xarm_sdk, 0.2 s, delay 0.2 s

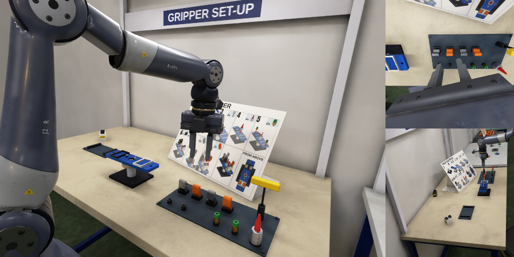R 451 -144 147, 0 1 -100, 28 -96 -1, 34. Base. Camera -42 -423 373, 82 51 -26, 54 -84 5
arm.set_servo_cartesian([450.5, -143.8, 146.7, -179.2, -0.2, 16.0])
arm.set_gripper_position(261)
base.move(0.0, 0.0, 0.0)

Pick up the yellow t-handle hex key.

arm.set_servo_cartesian([463.4, -258.1, 150.3, -179.8, -0.5, 63.5])
